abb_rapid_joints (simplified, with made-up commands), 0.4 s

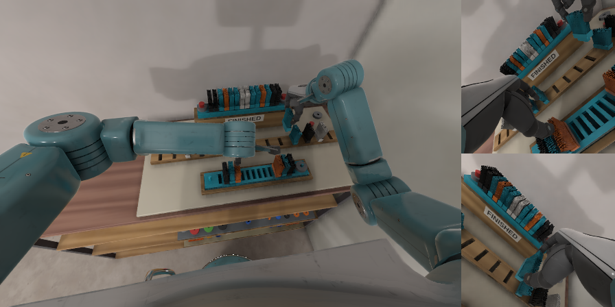R joints 35 24 -9 106 22 -93 15, 547 -279 951, 0 0 -100, 100 0 0, 29, tips 15 17 124, 14 76 125, 6 45 63. L joints 80 1 -97 94 36 -88 98, 455 -77 902, 0 0 -100, -100 1 0, 40, tips 15 -9 124, 15 -84 125, 6 -44 74. Torso joints 325. Base. Camera 133 -11 1370, 56 -9 -82, -15 -99 0
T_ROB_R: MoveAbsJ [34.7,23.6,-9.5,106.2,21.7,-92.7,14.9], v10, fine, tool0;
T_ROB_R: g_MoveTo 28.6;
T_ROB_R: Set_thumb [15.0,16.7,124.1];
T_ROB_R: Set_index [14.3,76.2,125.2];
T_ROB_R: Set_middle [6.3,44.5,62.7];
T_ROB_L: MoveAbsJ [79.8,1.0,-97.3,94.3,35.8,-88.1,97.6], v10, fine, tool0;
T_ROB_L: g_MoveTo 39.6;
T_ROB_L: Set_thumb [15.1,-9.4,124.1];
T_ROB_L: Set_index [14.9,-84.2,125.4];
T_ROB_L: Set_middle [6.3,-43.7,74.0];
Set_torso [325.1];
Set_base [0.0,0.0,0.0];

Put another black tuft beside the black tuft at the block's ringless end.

T_ROB_R: MoveAbsJ [29.3,22.7,-10.8,120.5,19.4,-100.7,20.6], v200, fine, tool0;
T_ROB_R: g_MoveTo 13.5;
T_ROB_R: Set_thumb [16.1,33.2,121.2];
T_ROB_R: Set_index [16.2,60.5,122.3];
T_ROB_R: Set_middle [6.3,44.6,62.6];
T_ROB_L: MoveAbsJ [81.3,6.9,-95.7,96.0,37.0,-85.5,93.7], v150, fine, tool0;
T_ROB_L: g_MoveTo 40.0;
T_ROB_L: Set_thumb [15.1,-9.6,124.1];
T_ROB_L: Set_index [14.9,-84.6,125.4];
T_ROB_L: Set_middle [6.3,-43.6,73.4];
